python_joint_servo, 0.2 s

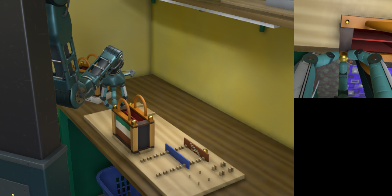R joints 6 2 107 21 -75 148, 450 4 163, 1 0 -100, -89 -46 -1, 21, tips 0 -18 151, 17 10 152, -16 9 152. Torso joints 823. Base. Camera -843 -684 813, 85 36 -39, 38 -92 -1
arm.servo_j([0.097, 0.041, 1.874, 0.374, -1.313, 2.585])
arm.gripper.move(0.021)
arm.move_thumb(0.000, -0.018, 0.151)
arm.move_index(0.017, 0.010, 0.152)
arm.move_middle(-0.016, 0.009, 0.152)
torso.move(0.823)
base.move(0.000, 0.000, 0.000)

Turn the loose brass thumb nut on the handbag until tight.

arm.servo_j([0.097, 0.041, 1.874, 0.373, -1.313, 2.586])
arm.gripper.move(0.027)
arm.move_thumb(0.000, -0.021, 0.153)
arm.move_index(0.019, 0.011, 0.152)
arm.move_middle(-0.019, 0.011, 0.153)
